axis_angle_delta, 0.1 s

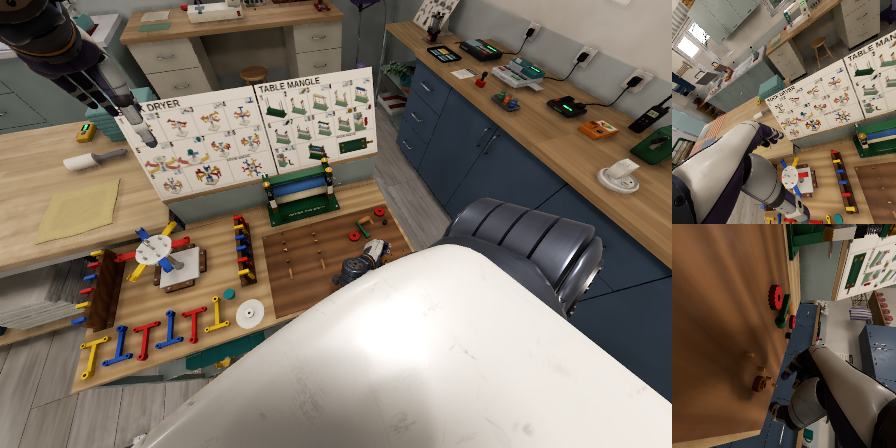R 250 -391 47, -44 -62 -65, 82 -58 0, 22, tips 15 21 124, 15 72 125, 6 43 74, -10 40 66, -21 39 60. L 563 -5 568, 0 0 -100, -100 0 0, 96, tips 15 12 123, 21 -106 124, 4 -106 125, -13 -107 122, -28 -104 102. Base. Head -39 57. Camera 104 -44 782, 42 -34 -84, -63 -78 0

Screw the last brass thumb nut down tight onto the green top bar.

right position: -0.1 -0.1 -1.9; rotation: -0.80 0.59 -0.05 0.5; gripper: 2.2; thumb: 0.0 -0.1 0.0; index: 0.0 0.0 0.0; middle: 0.0 0.0 0.0; ring: 0.0 0.0 0.0; little: 0.0 0.0 0.0
left position: 0.0 0.0 0.0
base: 0.0 0.0 0.0
head: -0.1 -0.1
